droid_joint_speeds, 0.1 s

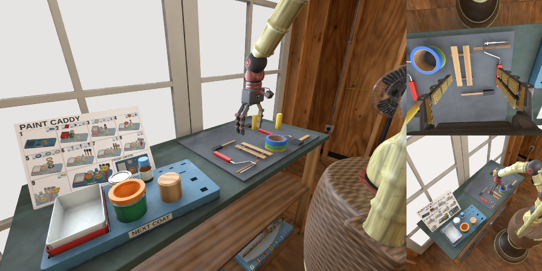R joints -12 8 32 100 2 37 -9, 533 114 990, 3 2 -100, -34 94 1, 114. Torso joints 265. Base. Camera -153 516 1278, 89 -24 -38, -27 -96 -4

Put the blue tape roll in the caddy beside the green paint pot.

[0.43, 0.11, 0.05, -0.05, -0.06, -0.08, -0.43, 0.14, 0.000, 0.000, 0.000, 0.00]
